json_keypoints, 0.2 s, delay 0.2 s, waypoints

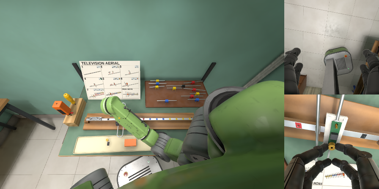R 461 -26 85, 34 -7 -94, 22 98 0, 11, tips 18 -13 147, 18 14 146, -18 7 145, -18 -8 144. L 19 541 134, 0 0 -100, 96 -28 0, 126, tips 18 74 147, 18 -74 147, -18 -74 147, -18 74 147. Base. Head -25 55. Camera 96 -29 760, 52 -24 -82, -42 -91 0
{"right": {"points": [421.1, -17.6, 197.8, 458.0, -41.6, 85.0, 464.8, -11.0, 85.1], "thumb": [18.1, -12.9, 146.6], "index": [18.4, 14.5, 145.9], "middle": [-18.4, 7.5, 144.7], "ring": [-18.4, -8.0, 144.5]}, "left": {"points": [19.2, 540.4, 254.5, 89.2, 520.3, 134.4, -51.0, 561.4, 134.6], "thumb": [18.4, 74.0, 146.6], "index": [18.4, -74.1, 146.5], "middle": [-18.4, -74.1, 146.5], "ring": [-18.4, 74.1, 146.5]}, "base": [0.0, 0.0, 0.000], "head": [-0.436, 0.961]}

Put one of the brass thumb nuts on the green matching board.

{"right": {"points": [433.5, 1.0, 197.0, 445.3, -39.8, 84.3, 462.6, -29.8, 84.3], "thumb": [18.1, -7.8, 144.6], "index": [18.4, 6.4, 143.9], "middle": [-18.4, 4.4, 143.7], "ring": [-18.4, -3.9, 143.5]}, "left": {"points": [19.3, 540.8, 254.2, 89.6, 520.5, 134.3, -50.5, 561.9, 134.1]}, "base": [0.3, -0.2, -0.001]}
